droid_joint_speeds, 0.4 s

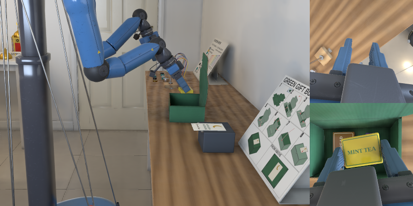R joints -37 7 102 -20 -80 34, 522 27 939, 58 2 -82, 3 -100 0, 69. L joints 24 -3 135 10 -109 -79, 429 330 1030, 42 0 -91, -79 -50 -37, 34. Torso joints 745. Base. Camera 223 -1547 1304, 10 96 -27, 99 -10 2

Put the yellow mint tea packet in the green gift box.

[0.01, -0.01, 0.01, 0.01, 0.00, -0.01, 0.28, -0.02, 0.00, 0.01, -0.01, 0.00, 0.01, 0.64, 0.000, 0.042, 0.234, -0.247]
